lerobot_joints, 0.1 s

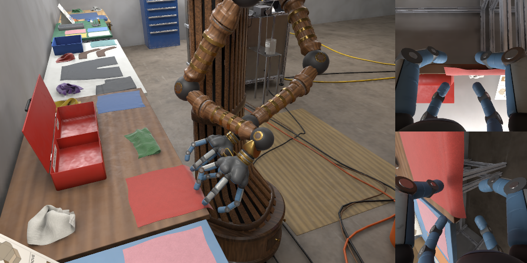R joints -8 -36 33 117 -24 -102 -26, 100 -601 853, -48 -52 -71, 86 -11 -50, 95, tips 0 -57 179, 58 0 179, 0 57 179, -58 0 179. L joints -34 46 -107 75 84 -13 -84, -27 -464 852, -58 -61 -54, 78 -21 -59, 80, tips 0 50 179, 49 0 179, 0 -50 179, -50 0 179. Torso joints 531. Base. Camera 443 -1317 1599, -41 76 -51, 89 45 -3
{"right_j1.pos": -8.5, "right_j2.pos": -35.5, "right_j3.pos": 32.5, "right_j4.pos": 116.5, "right_j5.pos": -24.0, "right_j6.pos": -102.1, "right_j7.pos": -25.9, "right_grip.pos": 49, "right_thumb_x.pos": 0.0, "right_thumb_y.pos": -57.4, "right_thumb_z.pos": 179.3, "right_index_x.pos": 57.5, "right_index_y.pos": 0.3, "right_index_z.pos": 179.0, "right_middle_x.pos": 0.2, "right_middle_y.pos": 57.3, "right_middle_z.pos": 178.9, "right_ring_x.pos": -57.6, "right_ring_y.pos": -0.2, "right_ring_z.pos": 179.0, "left_j1.pos": -34.0, "left_j2.pos": 46.4, "left_j3.pos": -107.4, "left_j4.pos": 75.0, "left_j5.pos": 83.9, "left_j6.pos": -12.5, "left_j7.pos": -84.5, "left_grip.pos": 41, "left_thumb_x.pos": 0.0, "left_thumb_y.pos": 49.7, "left_thumb_z.pos": 179.2, "left_index_x.pos": 49.4, "left_index_y.pos": -0.1, "left_index_z.pos": 178.9, "left_middle_x.pos": -0.3, "left_middle_y.pos": -49.6, "left_middle_z.pos": 179.1, "left_ring_x.pos": -49.6, "left_ring_y.pos": 0.1, "left_ring_z.pos": 179.0, "t1.pos": 531.2, "forward.pos": 0.0, "left.pos": 0.0, "turn_left.pos": 0.0}

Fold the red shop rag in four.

{"right_j1.pos": -8.0, "right_j2.pos": -36.3, "right_j3.pos": 33.8, "right_j4.pos": 116.2, "right_j5.pos": -23.1, "right_j6.pos": -100.9, "right_j7.pos": -26.5, "right_grip.pos": 49, "right_thumb_x.pos": 0.0, "right_thumb_y.pos": -58.1, "right_thumb_z.pos": 179.4, "right_index_x.pos": 58.1, "right_index_y.pos": 0.3, "right_index_z.pos": 179.1, "right_middle_x.pos": 0.2, "right_middle_y.pos": 57.8, "right_middle_z.pos": 179.1, "right_ring_x.pos": -58.0, "right_ring_y.pos": -0.2, "right_ring_z.pos": 179.0, "left_j1.pos": -37.1, "left_j2.pos": 46.2, "left_j3.pos": -105.3, "left_j4.pos": 72.5, "left_j5.pos": 85.3, "left_j6.pos": -12.6, "left_j7.pos": -85.5, "left_grip.pos": 41, "left_thumb_x.pos": 0.0, "left_thumb_y.pos": 49.6, "left_thumb_z.pos": 179.2, "left_index_x.pos": 49.6, "left_index_y.pos": -0.1, "left_index_z.pos": 179.2, "left_middle_x.pos": -0.3, "left_middle_y.pos": -50.1, "left_middle_z.pos": 179.2, "left_ring_x.pos": -50.0, "left_ring_y.pos": 0.1, "left_ring_z.pos": 179.1, "t1.pos": 531.2, "forward.pos": 0.0, "left.pos": 0.0, "turn_left.pos": 0.0}
